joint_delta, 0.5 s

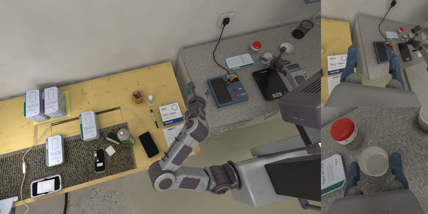R joints 86 36 75 33 27 1 106, 657 -428 893, 77 -15 -61, -19 -98 0, 72. L joints 153 63 71 120 57 -12 145, 415 196 1183, 73 -43 -53, -36 -90 22, 72. Torso joints 431. Base. Camera 115 441 1913, 34 -8 -94, -24 -97 -1

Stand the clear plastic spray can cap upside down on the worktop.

R632649537780638613526500 L500499500500500501500500
